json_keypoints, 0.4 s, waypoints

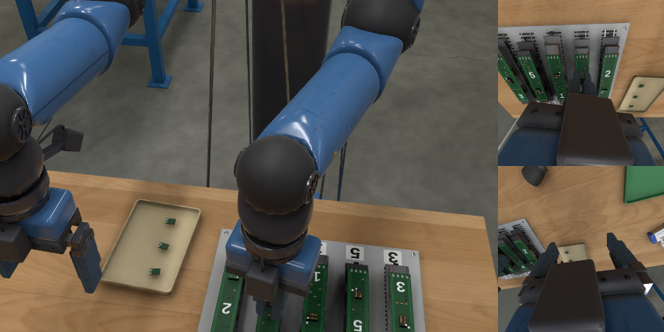R 613 -177 991, 0 0 -100, 0 -100 0, 94. L 569 78 932, 0 0 -100, -16 -99 0, 9. Camera 931 129 1519, -70 -15 -70, -20 98 -1
{"right": {"points": [613.1, -176.9, 1110.5, 613.1, -119.9, 990.5, 613.0, -233.9, 990.5]}, "left": {"points": [569.8, 77.9, 1051.7, 567.1, 63.7, 931.7, 571.8, 92.3, 931.7]}}

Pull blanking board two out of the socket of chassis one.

{"right": {"points": [613.2, -176.6, 1110.5, 613.1, -119.6, 990.5, 613.1, -233.6, 990.5]}, "left": {"points": [570.4, 68.1, 1051.8, 571.5, 58.2, 931.8, 568.6, 78.3, 931.8]}}
